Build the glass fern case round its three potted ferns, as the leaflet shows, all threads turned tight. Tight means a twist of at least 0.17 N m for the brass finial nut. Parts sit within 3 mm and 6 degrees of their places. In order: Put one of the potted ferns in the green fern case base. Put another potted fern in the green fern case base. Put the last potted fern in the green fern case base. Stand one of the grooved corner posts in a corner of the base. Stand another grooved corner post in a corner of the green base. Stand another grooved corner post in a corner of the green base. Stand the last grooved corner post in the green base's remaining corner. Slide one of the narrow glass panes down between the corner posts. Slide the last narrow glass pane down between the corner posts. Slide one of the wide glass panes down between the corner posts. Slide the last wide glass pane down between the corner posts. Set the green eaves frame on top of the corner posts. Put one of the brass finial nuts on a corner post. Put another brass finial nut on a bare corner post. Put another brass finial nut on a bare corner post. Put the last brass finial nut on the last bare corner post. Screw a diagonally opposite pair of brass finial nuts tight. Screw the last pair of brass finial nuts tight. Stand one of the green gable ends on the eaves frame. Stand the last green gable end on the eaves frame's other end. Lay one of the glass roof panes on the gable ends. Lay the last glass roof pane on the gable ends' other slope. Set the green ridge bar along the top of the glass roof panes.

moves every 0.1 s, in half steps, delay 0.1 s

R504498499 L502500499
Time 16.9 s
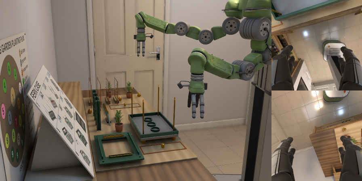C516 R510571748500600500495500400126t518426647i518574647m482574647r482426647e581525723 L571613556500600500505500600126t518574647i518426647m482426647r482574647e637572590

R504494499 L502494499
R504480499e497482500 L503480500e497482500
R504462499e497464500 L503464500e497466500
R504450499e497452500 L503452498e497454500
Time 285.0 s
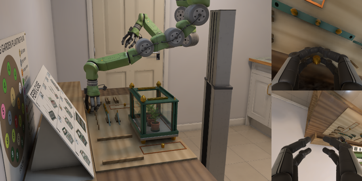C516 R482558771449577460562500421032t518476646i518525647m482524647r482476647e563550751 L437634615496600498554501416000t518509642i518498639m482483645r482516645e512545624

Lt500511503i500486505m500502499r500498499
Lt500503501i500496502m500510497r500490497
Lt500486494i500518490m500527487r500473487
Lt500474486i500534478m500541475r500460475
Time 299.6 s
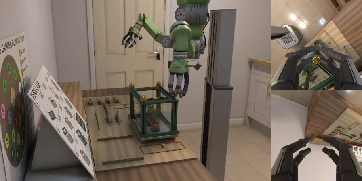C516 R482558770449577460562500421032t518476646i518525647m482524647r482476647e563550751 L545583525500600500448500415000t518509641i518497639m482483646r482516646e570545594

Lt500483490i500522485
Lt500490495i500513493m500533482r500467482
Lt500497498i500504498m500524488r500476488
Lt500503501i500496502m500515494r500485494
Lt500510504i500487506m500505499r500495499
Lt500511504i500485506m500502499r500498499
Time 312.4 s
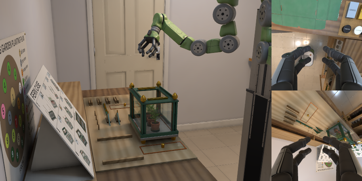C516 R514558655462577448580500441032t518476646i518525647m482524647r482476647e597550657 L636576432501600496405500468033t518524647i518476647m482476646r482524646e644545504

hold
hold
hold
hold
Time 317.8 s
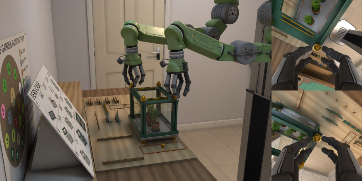C516 R497583576507600506432500573022t518481646i518519647m482520647r482480647e562525608 L544583524506600494574500567022t518519647i518481647m482480646r482520646e614541540

R504500502500504500500t500504498i500491496m500493497r500507497 L503500500500502500500t500495498i500507497m500506498r500494498
R504502502500508500500 L503502500500506500500t500496497i500507496
R504502499500514500500t500507498i500489497m500492498r500508498 L500502500500514500500m500502498r500498498
R506502498500526500500 L499502498500528500500t500492498i500509498m500505499r500495499
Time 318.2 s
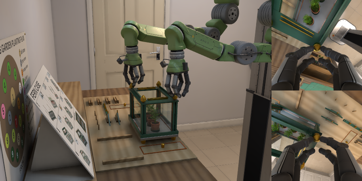C516 R498583576506600506437500578012t518486645i518514645m482511644r482489644e562526608 L544583524505600494578500563014t519516646i518486645m482488645r482512644e614542540

R509504496500542500500t500505499i500490498m500495499r500505499 L496502498499542498500i500508498
R510504493499564498500t500506498i500489496m500496498r500504498 L493504497499564498500i500508498m500504499r500496499
R509504489499584498500t500507498i500487496m500495498r500505498 L490504497500584500500t500492498i500510497m500504499r500497499e497512502
R507504485500600497500t500508497i500486495m500495498r500505498 L487504499500598500500t500491497i500511496m500504498r500496498
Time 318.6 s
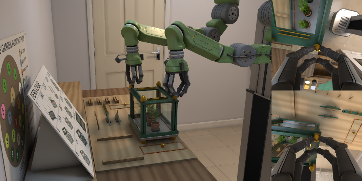C516 R498583574508600502477500597011t518487645i518514646m482507643r482493643e562529609 L542583523502600492597500523012t519515646i518487646m482493644r482508644e613545540

R506504484500608497500i500484494m500494498r500506498e493512497 L487504502500606500500t500490496i500513495m500505498r500495498e497510500
R503506483499612498500t500510496i500482493m500492497r500508497e498504501 L486506505500610500500t500489496i500515495m500506498r500494498e500508500
R498506484500614500500t500511496i500481492m500491496r500509496e501500502 L487506506500610500500t500488495i500516493m500507497r500493497e500508500
R497506485499614498500t500511495i500480491m500490495r500510495e500498500 L490506510498610501500t500487495i500517493m500508496r500492496e497514500
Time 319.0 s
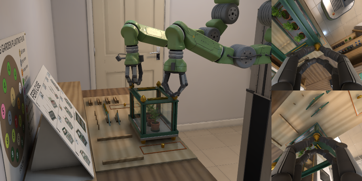C516 R498583571507600496547500588010t518487646i518514646m482506643r482494643e562530609 L539583524496600493589500455009t519512646i518488646m482494643r482506643e613546540

R494504487499612498500t500513495i500479491m500489495r500511495e500498503 L492506513498610501500t500488495i500518492m500509496r500491496e497514500
R490504490499612498500t500514494i500478490m500487494r500512494e500498500 L495506513500610500500t500487494i500519491m500510495r500490495e497512500
R489506491498612501500i500477489m500486493r500514493e500498500 L496506515500608500500t500486494i500520491m500511495r500489495e497508500
R489506495498614501500t500515493i500475488m500485492r500515492e503500500 L499506516500608500500i500521490m500512494r500488494e499506498
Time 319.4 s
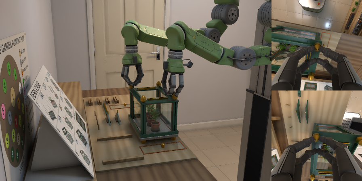C516 R495583569501600492599500514010t519488646i518514646m482505643r482494643e562529609 L537583527492600499519500402009t519512646i518487646m482494643r482506643e613548540

R487506499498614501500t500516493i500474488m500484492r500516492 L502506516500610500500t500485493i500523489m500513493r500486493e499502498
R487506502499612498500t500518492i500473487m500483491r500517491 L506506515500610500500t500484492i500524488m500514492e502498499
R489506505499612498500t500518491i500472486m500482490r500518490e496512498 L509506516500610500500t499483492i500526487m500516492r500484492e503496500
R489506508498614501500t500519490i500471484m500481489r500519489 L512506514501610502500t499482492i500527486m500517491r500483491e503492500
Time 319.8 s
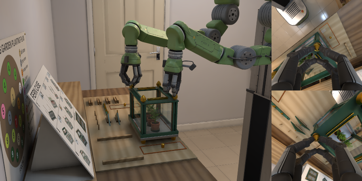C516 R492583569495600494577500436010t519487646i518513646m482505643r482495643e562531609 L537583530494600505441500419009t519512646i518487646m482495643r482505643e613546540

R493506510500614503500t500520490m500480488r500520488e502512499 L514506512501610502500t500482491i500528484m500518490r500482490e502496499
R495506513500612500500t499521490i500469483m500479488r500521488 L516506508500610500500t500481491i500530484r500481490e500498500
R498506514500612500500t499522489i500468482m500478487r500522487e496504498 L516506506500610500500i500530483m500519489r500481489e497498500
R502506516501612502500 L517506503502608499500e499498498
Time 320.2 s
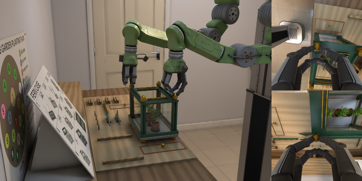C516 R490583572492600499504500400009t518487646i518513646m482505643r482495643e562532609 L540583532499600508401500487010t519512646i518487647m482495643r482505643e613545540

R504506517501614502500i500468481 L517506500502606499500i500530484r500482490e500496500
R508506514500614500500e498506497 L516506498501592502500i500529484m500518490e500498500
R510506515502614499500 L512506496501572502500
R514504512502612499500i500468482 L507506500502540499500
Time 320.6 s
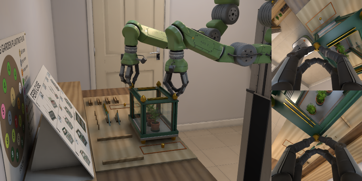C516 R491583576494600506428500431009t518487646i518513646m482505643r482495643e562533608 L543583531504600507414500552010t519512646i518487647m482495643r482505643e613544540

R514504510503610500500 L504506502502514499500
R515504507503594500500
R513504505502572499500
R510506503500540500500
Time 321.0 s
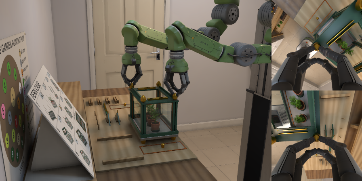C516 R494583577499600509400500492009t518488645i518513647m482505643r482495643e561535608 L544583531505600507418500557010t519512646i518487647m482495643r482505643e613544540

R504506502502514499500t501520490i500468482m500479488r500521488
Re491532494
Re492532496 Lt500482491r500483490
R504508502 L502510503
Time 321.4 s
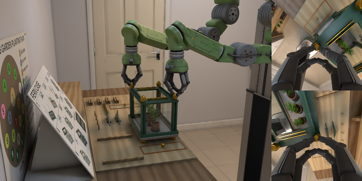C516 R494583577499600509400499498009t518487646i518513647m482505643r482495643e561535607 L544583531505600507418500557010t519512646i518487647m482495643r482505643e613544540

hold
Rt500515493i500476488m500484492r500516492 Lt500487494i500522489m500513493r500487493
Rt500505498i500491497m500494498r500506498 L502508503t500495498i500508497m500505498r500495498
R502506503500498497500t500499500i500501500m500501500r500499500 L502506503502498499500t500501500i500499500m500499500r500501500
R501506502500494497500t500499500 L502506503502494499500t500501500i500499500m500499500r500501500
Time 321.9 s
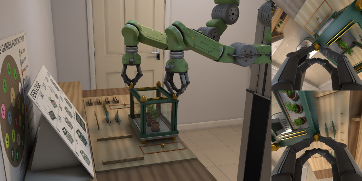C516 R494583577499600508400499498011t518486646i518513647m482506644r482494644e561535608 L543583531505600507417500556011t519513646i518486646m482494643r482506643e613544540

R501506502502486499500t500498500i500502500m500501499r500499499 L502506503502486499500t500502500i500498500m500499500r500501500
R498504501502468499500t500498500i500504501m500502500r500498500 L500506503502468499500t500502500i500497501m500498500r500502500
R496504501500448500500t500494500i500509501m500508501r500493501 L496504505502448499500t500506500i500493501m500493501r500507501
R492504499500424500500t500492501i500510501m500511502r500490502 L492504506502424499500t500508500i500491501m500490502r500510502
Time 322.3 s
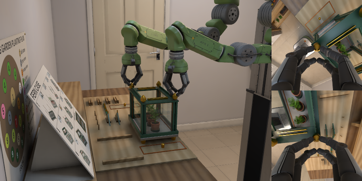C516 R493583577498600508403500475018t518483646i518517647m482510644r482490644e561535608 L543583531503600508407500536017t519516646i518483646m482490644r482509644e613543540

R489500495500402500500t500492501i500508500m500510502r500490502 L489502505500402500500t500508500i500492500m500490502r500510502
R491496491500392500500t500497501i500502500m500507502r500493502 L487498502500392500500t500503501i500497500m500493502r500508502e502502499
R495498489501390502500t500501500m500504501r500495501 L487498499500390500500t500499501i500501500m500495501e500506500
R496498488501390502500i500498500m500503501r500497501 L489498495500390500500e496510498
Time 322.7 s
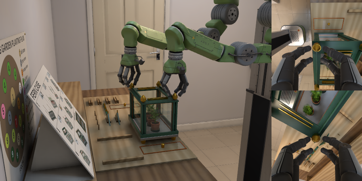C516 R490584575493600505449500414030t518477647i518523647m482520646r482480646e562534608 L539584532497600508408501460030t519523647i518477647m482480646r482520646e614543540

R498498487500390500500t500502500 L490498493498390501500e498508501
R502498486500390500500 L492500489498390501500e498508501
R505498487500390500500 L494500487500390500500r500501500e497506500
R509500489500392500500 L496500488500392500500e497502500
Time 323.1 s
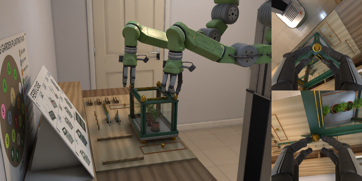C516 R490584571492600498529501404027t518478647i518522647m482521647r482479647e563532608 L537584529492600503468500405027t519521647i518479647m482479646r482521646e614545540

R512498489498392501500 L501498487500392500500e496502501
R515498490500390500500 L505500487500390500500e497500500
R517498493500390500500 L507498485500390500500e496498501
R517498496500390500500e493486500 L511498487500390500500e496500501
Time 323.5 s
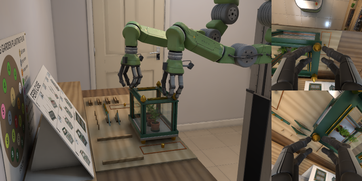C516 R492583568496600492590501456027t518478647i518522647m482521647r482479647e563529609 L537584525493600496548500412027t519521647i518479647m482479646r482521646e614544540

R519500499500390500500e493498500 L512498489500390500500e496498501
R518498502500390500500e492494499 L514498492500390500500e496494501
R519498506500390500500e492494499 L515498494499390498500e494492499
R517498510500390500500e492496499 L518500497499390498500e494492499
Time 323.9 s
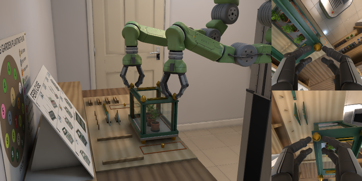C516 R496584568502600492596500526027t518479647i518522647m482521647r482479647e563528609 L539584523497600492594500466027t519521647i518479647m482479646r482522646e614544540

R516498513500390500500e493490497 L518500502500390500500e494494499
R513498515500390500500e493490497 L519500506500390500500e494492499
R512498516500390500500e492494496 L517498507500390500500e494490499
R507498517500390500500e492492496 L516498508500390500500e494490499
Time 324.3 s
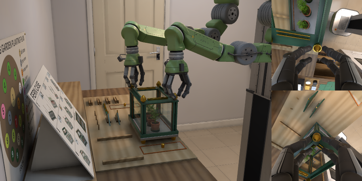C516 R499583571508600497537500593027t518479647i518522647m482521647r482479647e562527609 L543584524505600493584500555027t519521647i518479647m482479646r482522646e614542541

R506500518500390500500e494492495 L514498512500390500500e496490498
R501498519500390500500e495496496 L510498515500390500500e496490498
R499498516500392500500e495494496 L509500516499392498500e496492498
R498500514500408500500e497498495 L506500515500408500500e496492498
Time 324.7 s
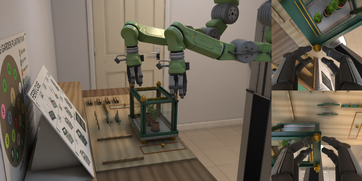C516 R498584574508600503466500594027t518479647i518522647m482521647r482479647e562526609 L545584526508600498526500596027t519521647i518479647m482479646r482522646e614540540

R498500511500430500500e498500497 L504500512500430500500
R500500507500462500500 L503500508500462500500
L500500503500486500500
R500500500500498500500
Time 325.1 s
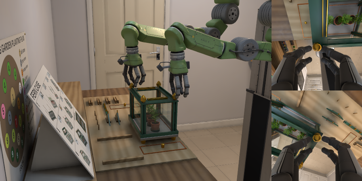C516 R498584576506600506430500571027t518479647i518522647m482521647r482479647e562526608 L546584528509600502483500599027t518522647i518479647m482479646r482522646e615538540

hold
R501500502
Lt502500499
R501500502
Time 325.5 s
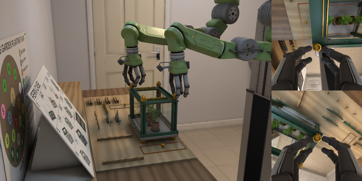C516 R498584576506600506429500571027t518479647i518522647m482521647r482479647e562526608 L546584528509600502483500599027t517522647i518479647m482479646r482522646e614538540

hold
Rt500503500i500497500m500497500r500503500 Lt501498500i500503500m500502500r500498500
R500500503t500509500i500491500m500491500r500508500 L497498500500502503500t501492500i500508500m500508500r500492500
R500500503501502502500t500504498i500494498m500494498r500505498 L494496499t501494500i500501499m500505500r500495500
Rt500512494i500480491m500482492r500518492 L496498498498502501500t501492497i500512495m500511496r500489496
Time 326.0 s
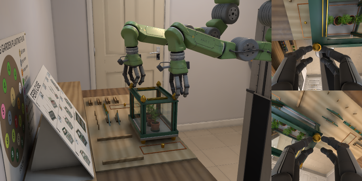C516 R497584576506600506430500571021t518482647i518519647m482517647r482483647e562526608 L546584528509600502484499599023t517520647i518481647m482483646r482517646e615538540

R501500502500502500500t500524487i500466480m500470482r500531482 L496498498498502501500t501482491i500527487m500523488r500477488
R500500500500508500500t500525487i500465480m500470482r500530482 L496498498498508501500t501472485i500539477m500534478r500466478
R503502498502514499500t500521489i500467481m500476486r500524486 L496498498500514503500t501471484i500540475m500528481r500471481
R505502497502526499500t501522489i500466480m500476486r500524486 L499502498501528502500t501479488i500535478m500524484r500475484
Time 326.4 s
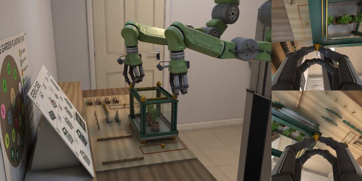C516 R497583576506600506434499575009t518488644i518514645m482505641r482495641e562526608 L545583527508600501490500599009t518512643i518487644m482495640r482505640e614538540

R507504495499542498500t501523488i500465479m500475485r500525485 L498502497500544500500i500536477m500525484r500475484
R507504493499564498500t501523487i500463477m500474483r500526483 L495502493500566500500r500474483
R505504489500586500500t500524486i500462476m500473482r500527482 L494502492500586500500i500536476
R504504488500600500500i500461475m500472481r500528481 L490502490500602500500
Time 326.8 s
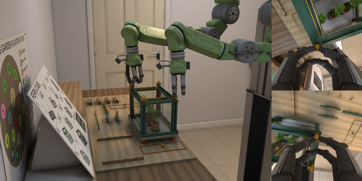C516 R499583574508600504466499594009t518488644i518514645m482505641r482495641e561528608 L545583526508600498526500596009t518512643i518487644m482495640r482505640e614540540

R502504486500608500500 L489502491500610500500
R500504486497614500500 L487502492500614500500e497516502
R496504488497614500500e500522503 L484502494499616498500e498510501
R493504490499614498500e500504503 L484502499497614500500e497510500
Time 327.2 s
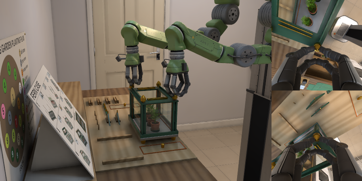C516 R498583570507600496554500584009t518488644i518514645m482505641r482495641e561534608 L542583523503600492593500538009t518513643i518487645m482495641r482505640e613545540

R490504490499614498500e498496501 L484502502498614501500e498510501
R490504493498614501500e500498503 L483502504500616500500e497510500
R488504496498614501500e504500502 L483502507499616498500e497508500
R487504499498614501500e501500502 L485502510497614500500e497512500
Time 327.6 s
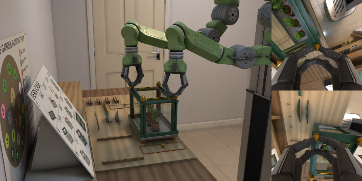C516 R495583568501600492599500516009t518488644i518514645m482505641r482495641e562533609 L538583523496600493589500455010t519513643i518487645m482495641r482505640e613546540

R487504502498614501500e503500500 L488502514498614501500e497514500
R487504506498614501500 L492502516500614500500
R489504508498614501500e501512502 L493502517500614500500e496510498
R491504511500614500500e502504499 L498502518498614501500e497506500
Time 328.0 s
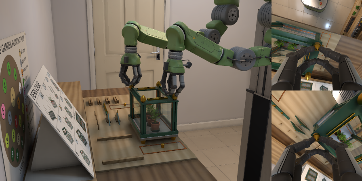C516 R491583569495600494577500436009t518488644i518514645m482505641r482495641e562534609 L536583526491600498526501404010t519513643i518487645m482495641r482505640e613549540

R495504513501614502500e500498497 L501502519498614501500e500500500
R496504515501614502500 L506502518498614501500e500494500
R499504516500614503500 L509502516498616501500e500490500
R503504515501614502500 L512502514498614501500e499490498
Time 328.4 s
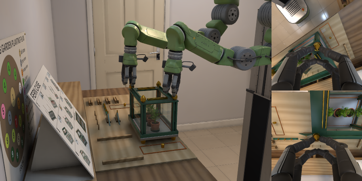C516 R490583572492600499514500401009t518488644i518514645m482505641r482495641e562533609 L537583530492600504454500411010t519513643i518487645m482495641r482505640e613548540

R506504515500614500500e497502495 L513502511498614501500e497494500
R508504514500614500500 L515502507498614501500e496494498
R512504514501614502500 L515502504500614500500e494496499
R514504510503614500500e499506496 L516502501500614500500e494496499
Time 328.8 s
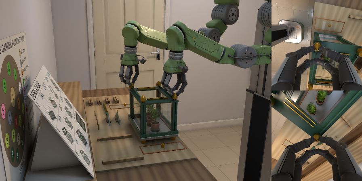C516 R491583576493600506428499431009t518488644i518514646m482505641r482495641e562536608 L540583532499600509401500486010t519512643i518486645m482495641r482505640e613545540

R516504508502610499500 L516502498498610501500e498492501
R513504505502594499500 L512502496498594501500
R511504502502572499500 L509502496500572500500
R507504503500542500500 L503502498501542502500
